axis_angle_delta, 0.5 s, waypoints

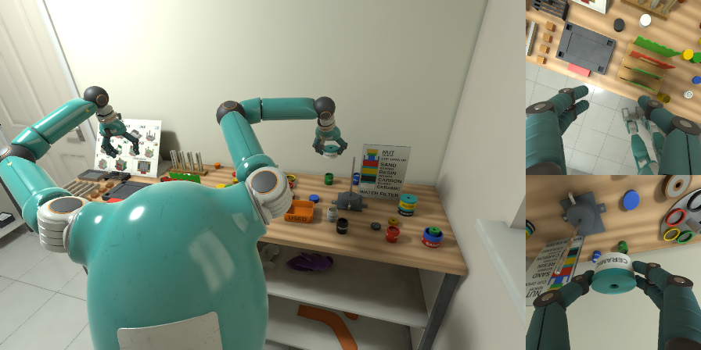R 423 -541 237, 40 -30 -86, 60 80 0, 49, tips 0 -33 145, 12 33 146, -12 33 147. L 545 245 283, 25 -5 -97, -16 -99 1, 70, tips 0 44 145, 12 -43 146, -12 -43 146. Base. Camera -528 -148 708, 87 -11 -49, -16 -99 -6

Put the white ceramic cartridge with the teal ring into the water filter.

right position: -4.2 -6.2 2.6; rotation: -0.06 0.06 1.00 4.6; gripper: 3.4; thumb: 0.0 1.3 -0.3; index: 0.0 -1.1 -0.2; middle: 0.0 -1.1 -0.2
left position: 0.0 0.0 0.1; rotation: 0.44 -0.88 0.16 0.1; gripper: 7.0; thumb: 0.0 0.0 0.0; index: 0.0 0.1 0.0; middle: 0.0 0.1 0.0
base: 0.0 0.0 0.0
